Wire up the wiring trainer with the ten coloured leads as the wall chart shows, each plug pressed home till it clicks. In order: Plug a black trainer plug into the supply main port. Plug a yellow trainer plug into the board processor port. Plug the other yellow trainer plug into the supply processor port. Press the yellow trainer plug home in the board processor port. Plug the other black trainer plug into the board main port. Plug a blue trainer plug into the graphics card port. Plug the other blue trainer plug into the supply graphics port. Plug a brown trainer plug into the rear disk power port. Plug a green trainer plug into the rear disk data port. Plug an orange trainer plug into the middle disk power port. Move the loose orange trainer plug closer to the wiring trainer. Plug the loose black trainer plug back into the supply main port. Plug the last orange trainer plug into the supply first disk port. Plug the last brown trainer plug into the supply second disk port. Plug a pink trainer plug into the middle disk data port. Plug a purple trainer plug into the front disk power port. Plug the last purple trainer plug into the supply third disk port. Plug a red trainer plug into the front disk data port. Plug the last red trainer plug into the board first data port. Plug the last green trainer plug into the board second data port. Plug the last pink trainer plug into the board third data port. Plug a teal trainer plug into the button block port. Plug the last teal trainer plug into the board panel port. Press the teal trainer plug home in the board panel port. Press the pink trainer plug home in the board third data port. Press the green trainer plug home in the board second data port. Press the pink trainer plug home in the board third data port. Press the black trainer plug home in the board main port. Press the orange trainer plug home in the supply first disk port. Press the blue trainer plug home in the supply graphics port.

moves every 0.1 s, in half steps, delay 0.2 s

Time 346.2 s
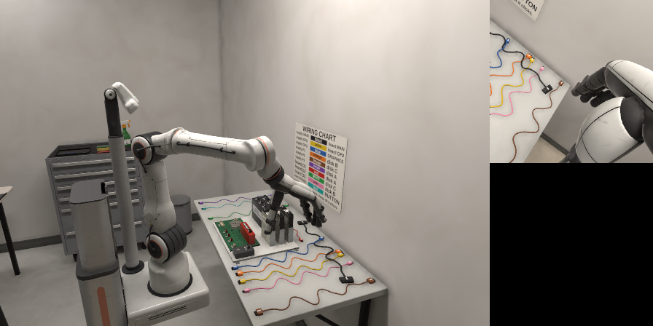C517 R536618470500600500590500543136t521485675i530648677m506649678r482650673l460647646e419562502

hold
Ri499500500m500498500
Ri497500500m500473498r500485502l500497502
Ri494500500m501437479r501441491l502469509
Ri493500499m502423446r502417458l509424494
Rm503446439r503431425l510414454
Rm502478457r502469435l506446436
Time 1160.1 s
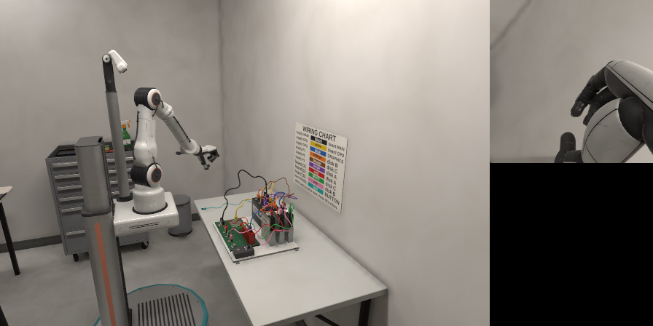C517 R443647729531589534531457585015t524541655i524593657m509562605r486557594l470555585e387530609

B500526500
B500519500
B500514500
B500508500
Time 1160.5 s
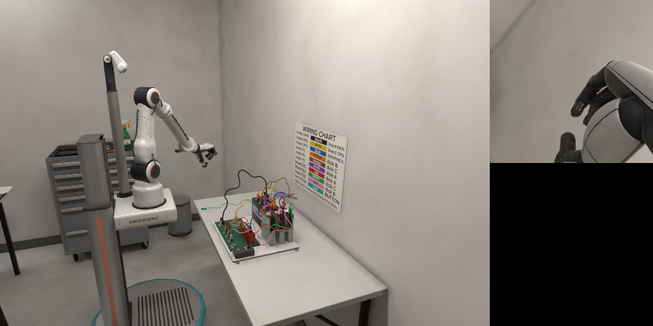C517 R438647741531589534531457585015t524541655i524593657m509562605r486557594l470555585e382530623

hold
hold
hold
hold
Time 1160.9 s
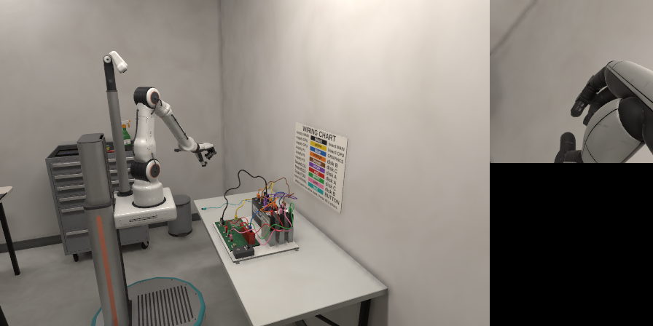C517 R437647744531589534531457585015t524541655i524593657m509562605r486557594l470555585e381530627

R515492497502504504500
R533484493503510505500
R550478489506514512500
R557478486506518518500
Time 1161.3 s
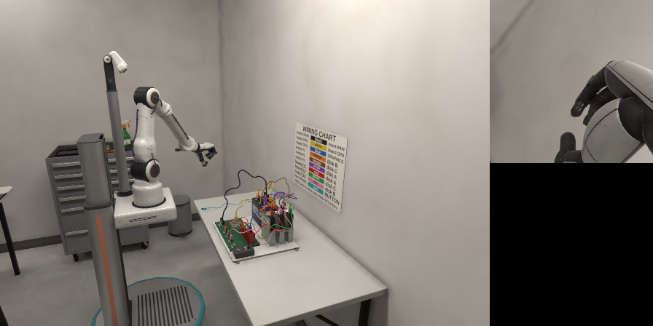C517 R438647744531589534533457584015t524541655i524593657m509562605r486557594l470555585e381530626

R565476485507524523500
R568476485506526528500
R568478485508528529500
R566482484506528528500
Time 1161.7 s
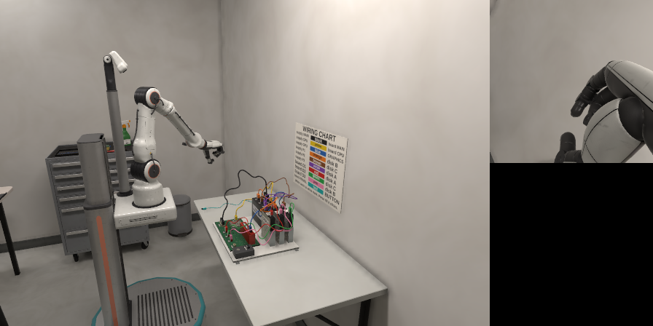C517 R451642742522592534552460575015t524541655i524593657m509562605r486557594l470555585e382530625

R561486484504528527500
R561490484503528528500
R554494484503526525500
R548496485502524520500
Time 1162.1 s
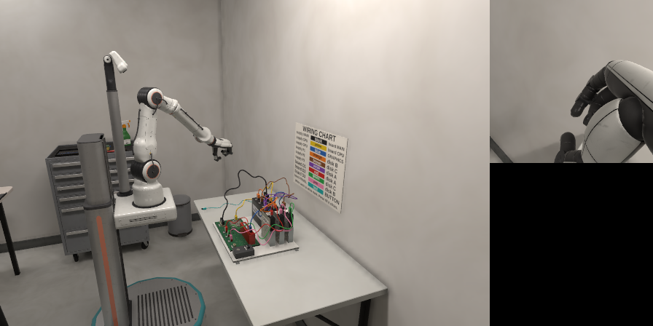C517 R464639740508594535574472561015t524541655i524593657m509562605r486557594l470555585e385530627

R549498483502526520500
R556502481500532523500
R560504479499538524500
R560506479498540522500
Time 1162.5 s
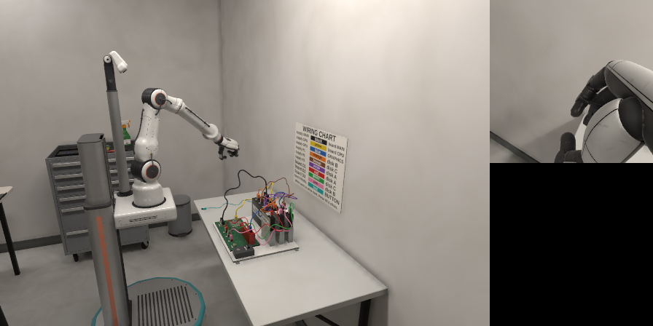C517 R474639738497593536588486544015t524541655i524593657m509562605r486557594l470555585e389532630

R559508480497542520500
R555510482496542518500
R554514484498544516500
R551516484497546513500
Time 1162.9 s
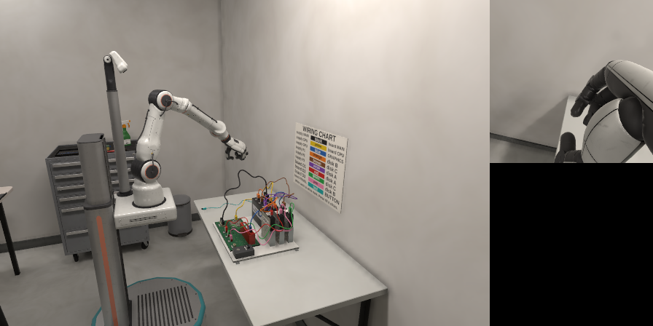C517 R485641735491593536598502520015t524541655i524593657m509562605r486557594l470555585e395534635

R548518485495546509500
R545518485495544506500
R545522485495546503500
R545524485496546502500
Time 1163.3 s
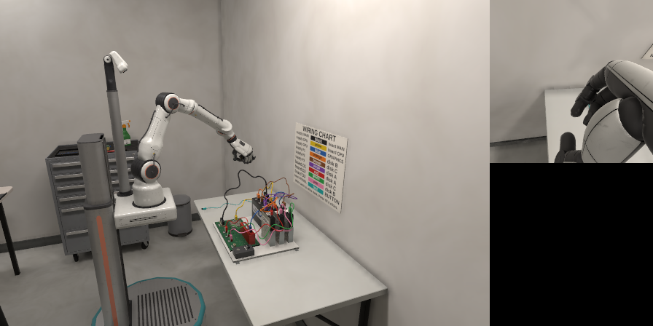C517 R497645731493593537597514482015t524541655i524593657m509562605r486557594l470555585e402538641

R547526486496548499500
R547528486495546496500
R544530486496546492500
R544532486496546489500
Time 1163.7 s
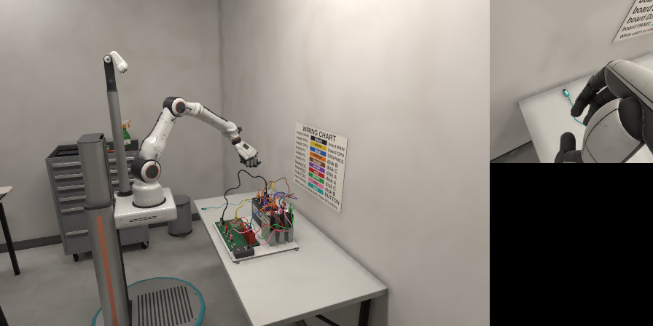C517 R508651728504593536585516450015t524541655i524593657m509562605r486557594l470555585e409544649

R544536486496546486500
R546540488498544483500
R547546486498542480500
R550550486498542480500
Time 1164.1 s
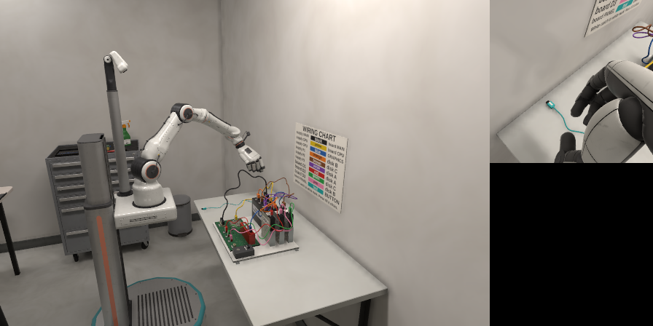C517 R518657726519593530567510426015t524541655i524593657m509562605r486557594l470555585e416553658

R551558487498538480500
R553568488499532482500
R549574490501524486500
R543576494500514490500
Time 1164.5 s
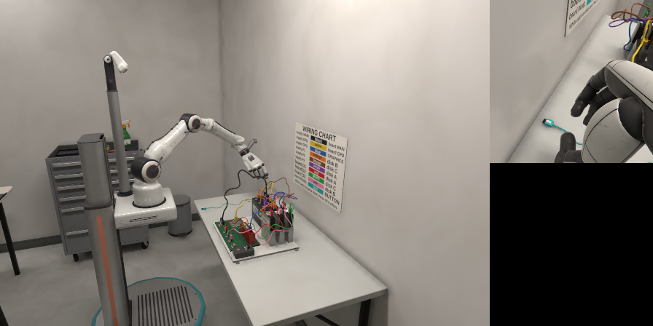C517 R532670722541589519539501408015t524541655i524593657m509562605r486557594l470555585e424568668

R534568496499506494500
R522552497501502498500
R514536501
R507524501
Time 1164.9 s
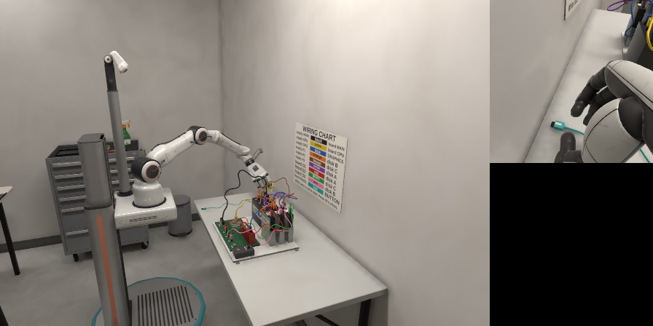C517 R541685721547587514529500404015t524541655i524593657m509562605r486557594l470555585e432587674

R503516500
R503508500
R501504498
hold
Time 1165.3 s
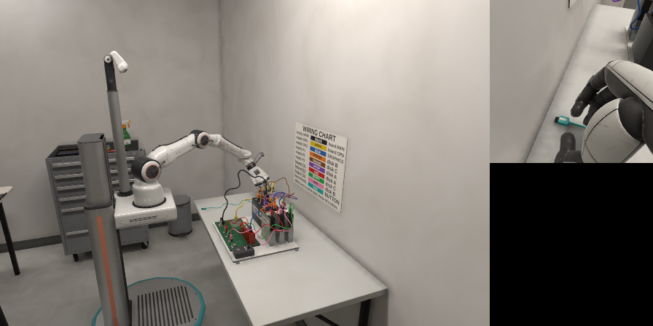C517 R543691722547587515530500404015t524541655i524593657m509562605r486557594l470555585e434593675

hold
hold
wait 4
R508502486
R521508476500500497500
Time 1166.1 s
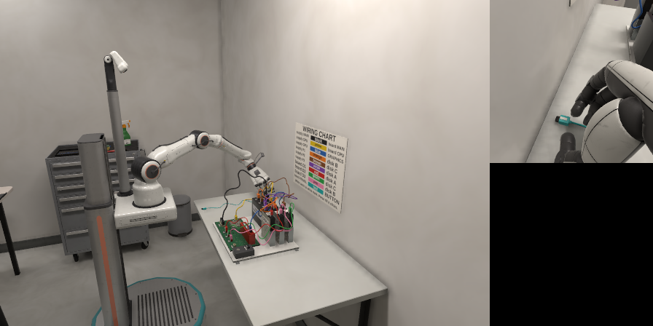C517 R543691722547587515530500405015t524541655i524593657m509562605r486557594l470555585e434593675

R528522468501498496500
R526532470502496497500
R517534478
R509532489
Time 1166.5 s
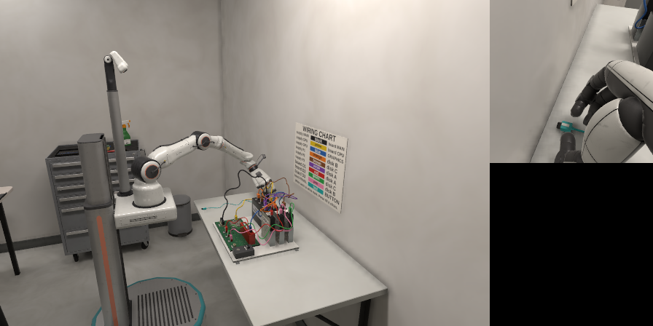C517 R546693719548586515530500405015t524541655i524593657m509562605r486557594l470555585e436595673

R501524496
R500516497
R498508499
R498504499
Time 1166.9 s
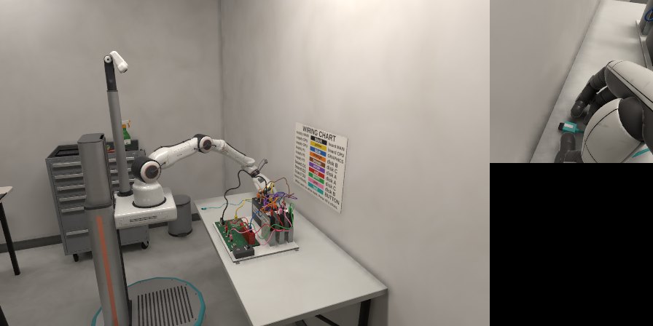C517 R550701715549586516531500405015t524541655i524593657m509562605r486557594l470555585e438599673

R498500499
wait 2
Rt500506500i500495500
R497498498
Ri501495500
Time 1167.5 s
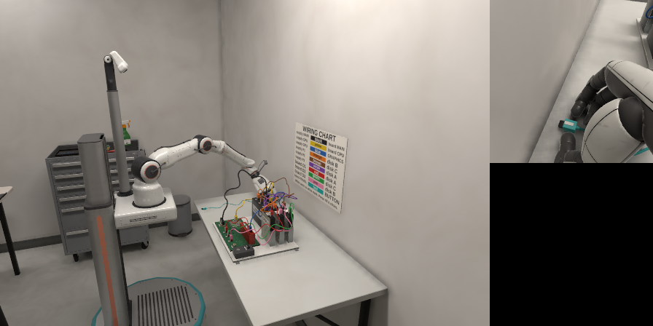C517 R550703715549586516531500405015t524541655i524592657m509562605r486557594l470555585e438600673

R500496497i501495500
Rt500501500i501495500
Rt500502500i500495500
Rt500503500i500495500
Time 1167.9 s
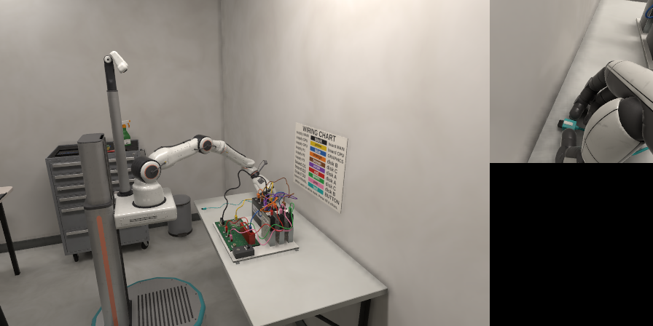C517 R550703715549586516531500405006t524547655i526586657m509561605r486557594l470555585e438600673

Rt500504500i501495500
Rt500502498i500497498
R498498499t501508495i502491494m500500497r500501497l500501497
Rt502515492i503486491m500499495r500500496l501501496
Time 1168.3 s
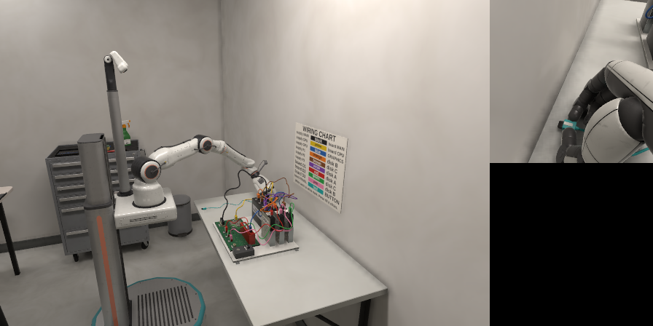C517 R550702715549586516531500405002t524548655i526582658m509561605r486557594l470555585e438600673

Rt502517492i503485491r500500496
R497494498501502498500t502517493i503484492m500500495r500500496l501501496
R491478495502504491500m500500495r500500496
R483458492504506485500r500501496l501501497
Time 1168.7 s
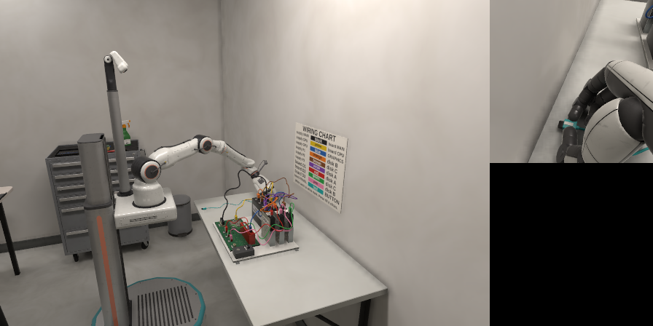C517 R550703715549586516531500405000t525549654i526581656m509561601r486557590l470556581e438600673

R476440489506508482500i501483490m500500496r500501496l500501497
R473428486506508479500m500500496r500501496l500501497
R467418487504510482500
R462414487504510485500m500501497r499501496l500501497
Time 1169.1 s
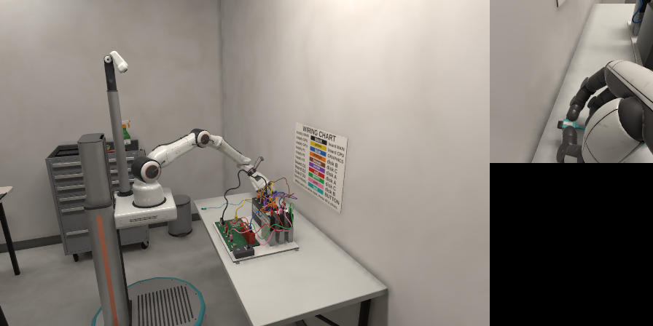C517 R547693714559579517527501404000t525550654i529581657m509561594r486558585l470558576e435591673

R456410488503510487500
R451410484502512488500
R449408487500512490500t503516492m500502498r500502499l500501499
R446410485500512490500
